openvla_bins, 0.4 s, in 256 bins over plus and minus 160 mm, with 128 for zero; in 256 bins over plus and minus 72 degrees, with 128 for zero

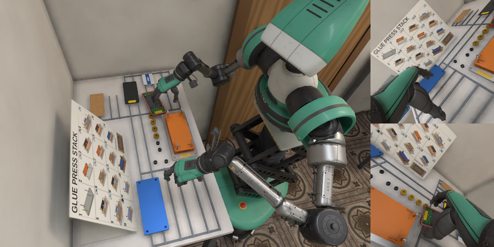R -86 -98 1142, -8 62 78, -97 14 -21, 65, tips 15 7 124, 24 87 126, 7 87 125, -10 40 66, -21 39 59. L -3 190 907, -5 61 79, 100 9 0, 96, tips 15 9 124, 24 -102 125, 7 -102 125, -10 -40 66, -21 -39 60. Base. Camera 948, 6 -62 -78

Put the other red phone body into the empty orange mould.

104 114 155 127 121 122 231 128 119 128 128 137 128 128 137 128 128 128 128 128 128 128 128 128 128 128 128 128 255 128 128 128 128 128 128 128 128 128 128 128 128 128 128 128 128 128 128
